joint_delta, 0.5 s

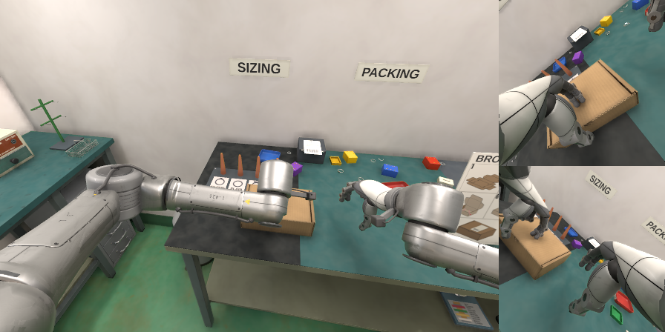R joints 42 67 -57 130 26 -58 64, 607 -212 963, 20 7 -98, 92 32 21, 76, tips 11 5 134, 26 96 136, 7 97 135, -11 43 71. L joints 66 32 -77 109 38 -86 91, 625 -6 906, -8 0 -100, -100 1 8, 62, tips 12 -11 134, 25 -90 135, 7 -88 135, -11 -43 71. Torso joints 734. Base. Head 9 37. Camera 141 11 1447, 79 12 -60, 15 -99 0

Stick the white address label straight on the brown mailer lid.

R500500500501500500500501t500500500i500500500m500500500r500500500 L508518497568419456536501t500500500i500500500m500498501r500500500 B500500500 E500500
